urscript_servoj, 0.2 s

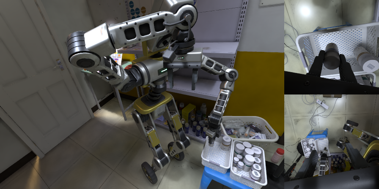R joints 148 35 -112 103 138 -95 119, 341 -136 1205, 0 1 -100, -85 -53 0, 64. L joints 56 37 -122 88 -130 42 -101, 309 212 583, 2 0 -100, -2 100 0, 31. Torso joints 407. Base. Camera 621 -451 1448, -74 40 -53, 55 82 -15
servoj([2.5901, 0.6167, -1.9582, 1.8010, 2.4074, -1.6580, 2.0711]) # right
rq_move(107) # right
servoj([0.9735, 0.6499, -2.1239, 1.5335, -2.2679, 0.7318, -1.7656]) # left
rq_move(182) # left
set_torso([0.407])
set_base([0.000, 0.000, 0.0000])

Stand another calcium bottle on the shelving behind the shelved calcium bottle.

servoj([1.1110, 0.7633, -2.1103, 1.7845, -2.2341, 0.8740, -1.7508]) # left
rq_move(205) # left
set_base([0.000, 0.000, 0.0001])
